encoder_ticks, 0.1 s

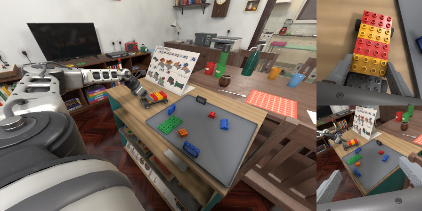R joints 65 67 -16 136 -73 66 13, 340 -135 381, 51 77 -38, 85 -53 4, 110. L joints 85 87 -100 79 -65 42 -36, 482 540 53, 59 -17 -79, -28 -96 0, 62. Torso joints 322. Base. Head 46 36. Camera 101 63 431, 56 58 -59, 72 -70 0
2791,2814,1871,3591,1212,2795,2192,110,3019,3037,907,2951,1305,2524,1636,62,322,0,0,2048,2571,2458

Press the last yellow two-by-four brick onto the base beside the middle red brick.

2790,2815,1871,3592,1212,2795,2192,110,3018,3037,907,2952,1306,2522,1635,77,322,0,0,2048,2571,2457
